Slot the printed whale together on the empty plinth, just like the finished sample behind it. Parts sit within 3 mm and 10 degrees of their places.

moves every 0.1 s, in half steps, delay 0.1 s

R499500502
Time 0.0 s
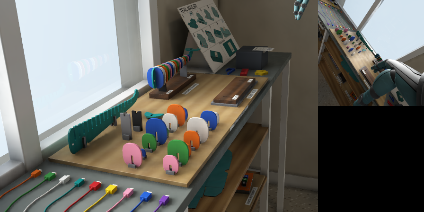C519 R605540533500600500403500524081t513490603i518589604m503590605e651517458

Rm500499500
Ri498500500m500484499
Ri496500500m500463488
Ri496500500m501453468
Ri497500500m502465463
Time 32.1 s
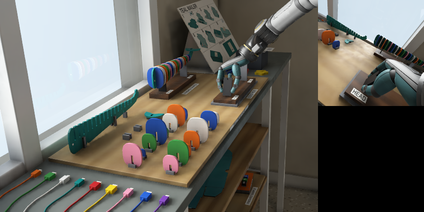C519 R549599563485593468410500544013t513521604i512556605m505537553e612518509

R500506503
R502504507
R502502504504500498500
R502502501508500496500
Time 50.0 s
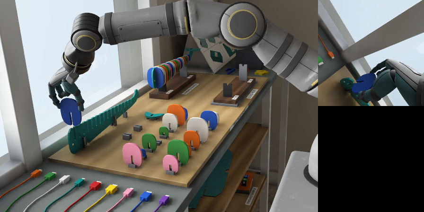C519 R441578485512597523410500544035t513507604i513571605m506537553e539532457

R500524503
R499518502
R500512500
R500510500
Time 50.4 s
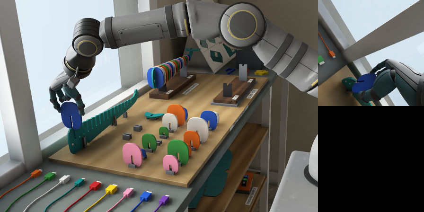C519 R441580486511597523410500544035t513507604i513571605m506537553e538532457

hold
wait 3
R500518503
R500528503
R500540503
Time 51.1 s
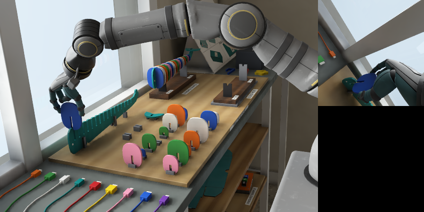C519 R441581485511597523410500544035t512507604i513571605m506537553e538532457

R502548501
R500550500498500499500
R502548501t504519498m500501499
R502538501
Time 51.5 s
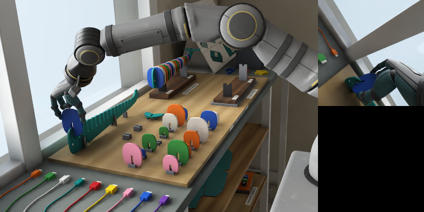C519 R441586485511597523410500544035t512506604i513571605m506537553e538532458

hold
hold
hold
hold
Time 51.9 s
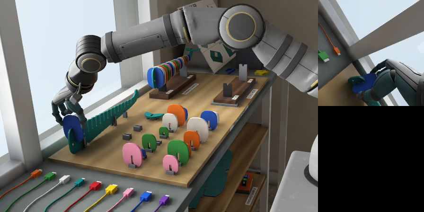C519 R441589485511597522410500544036t513506604i513571605m506538553e538532458

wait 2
R500526503
R502540501
R502550501
R502550501
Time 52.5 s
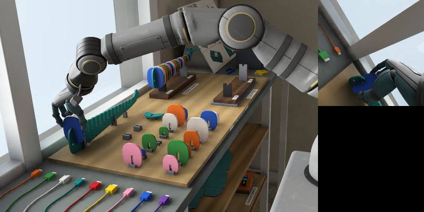C519 R441591485511597522410500544036t513506604i513571605m506538553e538533458

R502540501
hold
R502520501500500500500
hold
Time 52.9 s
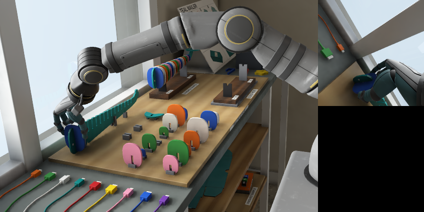C519 R441595485511597522410500544036t513507604i513572605m506538553e537533458

hold
hold
Rt501519498
hold
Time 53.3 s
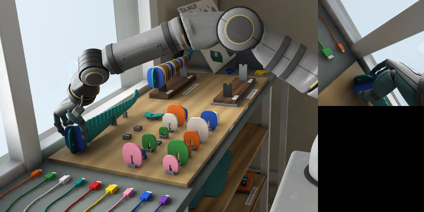C519 R441596485510597523410499544035t513507604i513572605m506538553e537533457

hold
R502504501
R500496500
R496496489
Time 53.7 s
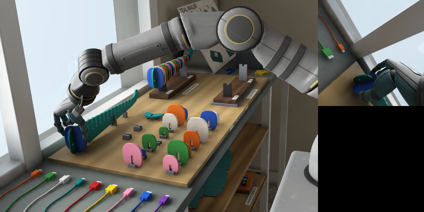C519 R441596485510597523410499544035t512507604i513572605m506538553e537533457

R490496477
R484498465
R482498461
R480498460
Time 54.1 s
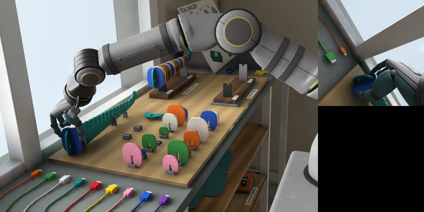C519 R440595482511597522410500544035t513507604i513572605m506538553e536534456

R480498460
R482498461
R484498468
R490508480
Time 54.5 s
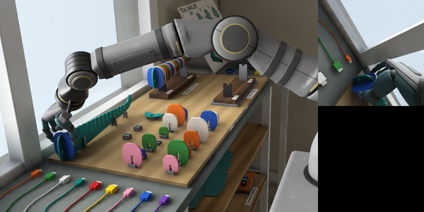C519 R436595475511597522410500544035t513507604i513572605m506538553e534537453

R496518492e492512504
R500526500
R500532503
R500532503
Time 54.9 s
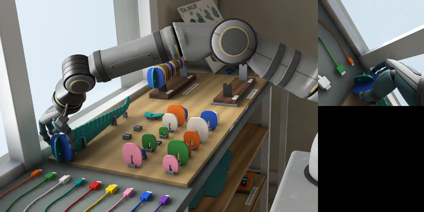C519 R435596473510597523410499544035t512507604i513572605m506538553e533538453

hold
hold
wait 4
R500512503t501510500i501490500
R500502503t500501500i500499500
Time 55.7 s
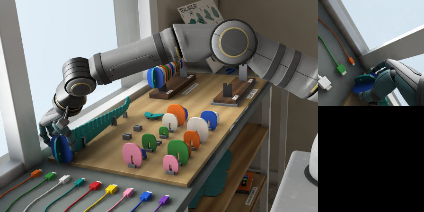C519 R435597473510597523410498544036t512506604i513571605m506538552e533539453

R500500503t500499500i500501500
Rt500499500i500502500
R502500501t500498500i500502500
Rt500498500i500502500
Rt501497500i500504500m500499504
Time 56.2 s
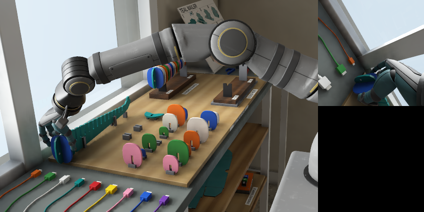C519 R435597473511597522410500544041t511503604i513574605m506538552e533539453

Ri500503500
Rt501499500m500499509
R500498503m499500507
R500480503m499501507
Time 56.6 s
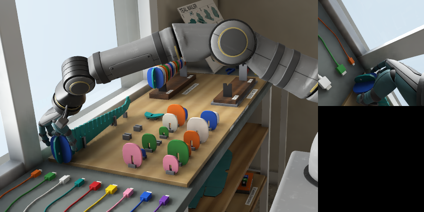C519 R435597473511597522410500544044t512501604i512577605m506536558e533539453

R505460504t500504500i500497500m500501506
R523434502t500510500i500492500m500500502
R548424499t500513500i500488500
R584438496t500512500i500488500m500499498
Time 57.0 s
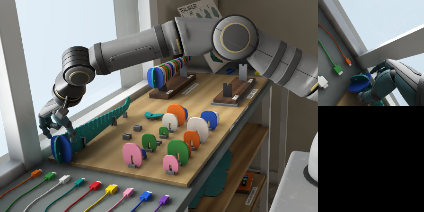C519 R437590474511597522410500544035t513507604i512572605m505537564e534537453

R612464494t500510500i500490500
R632488495501500498500i500495500
R641502496t500501500i500497500
R644510496t500502500
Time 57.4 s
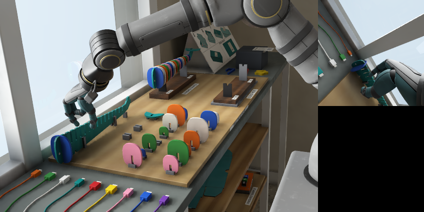C519 R454584473510597523410499544018t512518604i513561605m505536562e548521452

R642518495500500497500i501494499
R625540494t500501500i500499500
R606560495t500503499i500496499
R572568497t500501500i499502500
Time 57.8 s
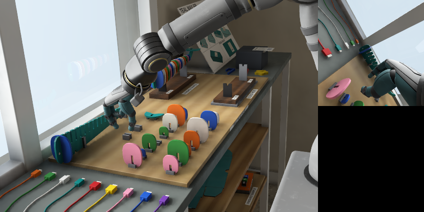C519 R476588472510597523410499544016t513519604i513558605m505536562e565510448

R541560499
R517542500t500499501
hold
hold
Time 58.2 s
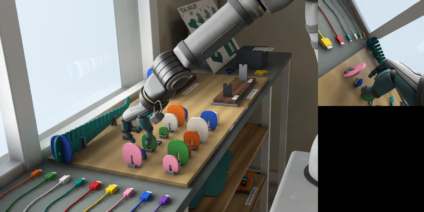C519 R483597472511597523410500544016t513519604i512559605m505536562e568509447

hold
hold
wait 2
R500512500
R500524500
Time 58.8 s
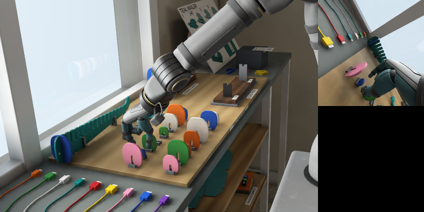C519 R483598471511597523410500544016t513519605i512560605m505536562e568509447

R500532500
R498530499
R499522502500502500500
hold
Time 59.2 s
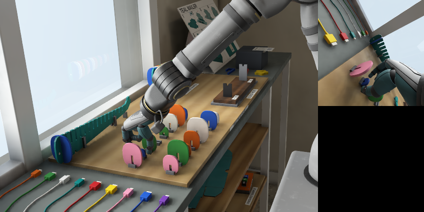C519 R483603471511597523410500544016t513519605i512560605m505536562e566510447

hold
R500500500t500504500i500498501
Rt500506500i500496501
Rt500506500i500495500
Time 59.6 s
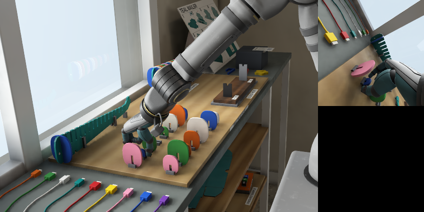C519 R483603471512597523410500545014t513521605i512559606m505536562e565510448

Rt500505500i501492500
Rt500505500i501492500
Rt500504499i500495499
Rt501509497i501492497m500501498
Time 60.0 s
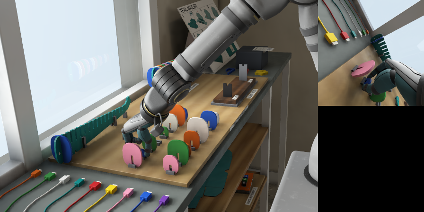C519 R483603471512597523410500545008t512524605i513554607m505536562e565510447

Rt502514495i502488495m500500497
hold
Rt501514496i502487496m500500497
hold
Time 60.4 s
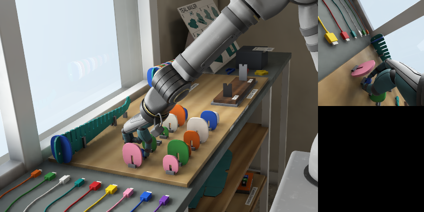C519 R483603471512597523410500545007t513526604i513554605m505536559e565510447

Ri502486496m500500497
hold
hold
R500480503m500500498
R499458504
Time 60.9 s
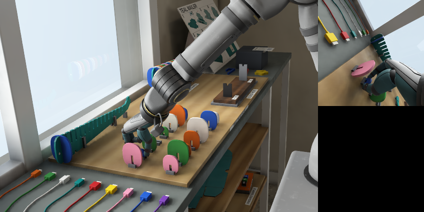C519 R483603471512597523410500545007t513526604i513554606m505536556e565510448

R496430519
R491416538m500501498
R485424574
R477444600
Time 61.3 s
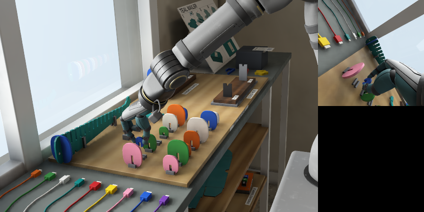C519 R482595473512597523411500545007t513526605i513554606m505537554e569509447

R473464622
R470478633
R470484635499498502500
R470484635
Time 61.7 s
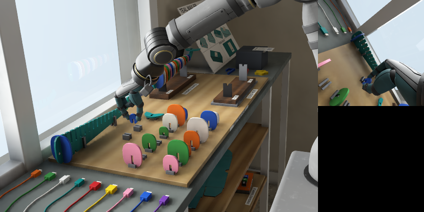C519 R478587490512597523411501545007t513526605i513554606m505538553e567510452

R470484635
R470486635499500502500e466544577
R470486635
R471490634
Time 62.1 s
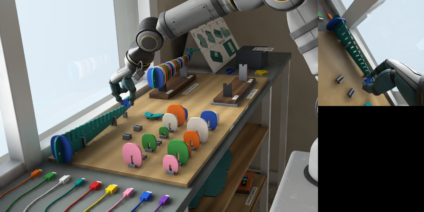C519 R473585512511597522410501544007t513526605i513554606m505538553e561515463

R473504625
R477520610
R485536576
R492542544
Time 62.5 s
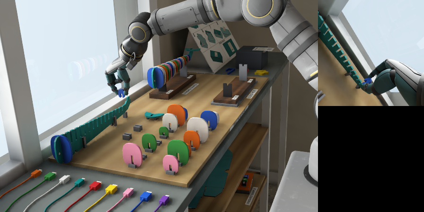C519 R468585532511597521410501544007t513526605i513554606m505538553e554526475

R497532518
R499520504
R500508500
hold
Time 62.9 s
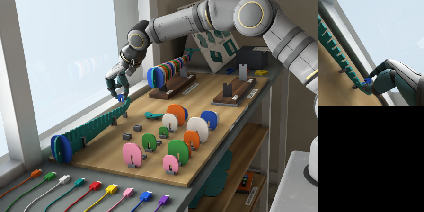C519 R467590538511597521410501544007t513526605i513554606m505538553e552531478

hold
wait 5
R498500499
hold
hold
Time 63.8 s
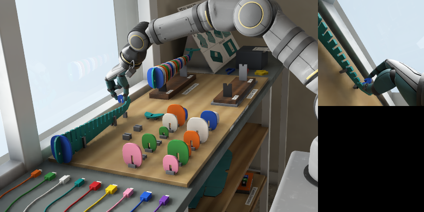C519 R467591538511597522410500544007t513526605i513554606m505538553e552530478

hold
R501506498499498502500
R501512498500498503500
R501516498500498503500
R500518500
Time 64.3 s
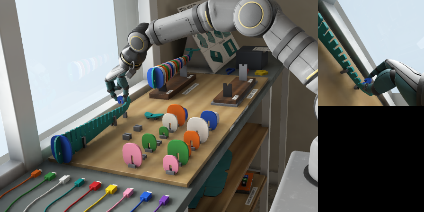C519 R466592537510597522410500544007t513526605i513554606m505538553e552530478

R500518500
R499518502
hold
R500510500
